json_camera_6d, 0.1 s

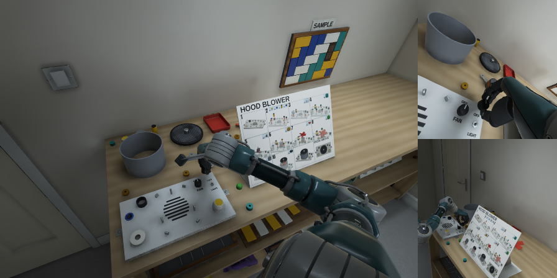R -12 102 706, 0 72 70, -27 -67 69, 17, tips 14 31 124, 25 64 125, 6 62 125, -10 42 56, -22 42 51. Base. Head -46 40. Camera 1492, 0 -76 -64
{"arm": {"position": [-0.012, 0.102, 0.706], "rotation": [-0.963, 0.187, -0.196, -0.271, -0.671, 0.691], "gripper": 0.017, "thumb": [0.014, 0.031, 0.124], "index": [0.025, 0.064, 0.125], "middle": [0.006, 0.062, 0.125], "ring": [-0.010, 0.042, 0.056], "little": [-0.022, 0.042, 0.051]}, "base": [0.000, 0.000, 0.000], "head": [-0.806, 0.697]}

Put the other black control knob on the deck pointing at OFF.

{"arm": {"position": [0.008, 0.121, 0.699], "rotation": [-0.985, 0.126, -0.114, -0.169, -0.677, 0.716], "gripper": 0.002, "thumb": [0.017, 0.047, 0.119], "index": [0.023, 0.054, 0.122], "middle": [0.006, 0.057, 0.123], "ring": [-0.010, 0.043, 0.056], "little": [-0.022, 0.041, 0.051]}, "base": [0.000, 0.000, 0.000], "head": [-0.806, 0.697]}
